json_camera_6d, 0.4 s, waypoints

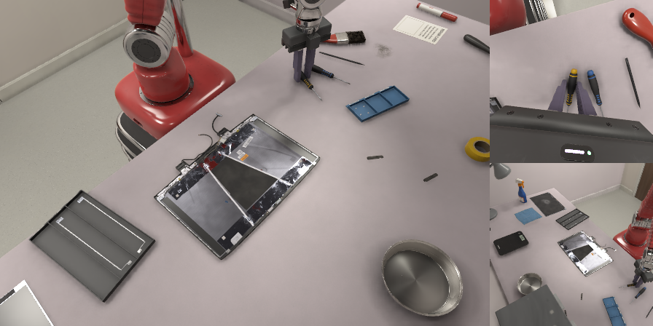R 176 -269 1041, 6 58 81, 91 -37 20, 24. Camera 720, -6 -58 -82
{"arm": {"position": [0.176, -0.269, 1.041], "rotation": [-0.419, -0.727, 0.545, 0.906, -0.371, 0.202], "gripper": 0.024}}

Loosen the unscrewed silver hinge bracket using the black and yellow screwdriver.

{"arm": {"position": [0.177, -0.269, 1.042], "rotation": [-0.419, -0.726, 0.546, 0.906, -0.372, 0.200], "gripper": 0.000}}
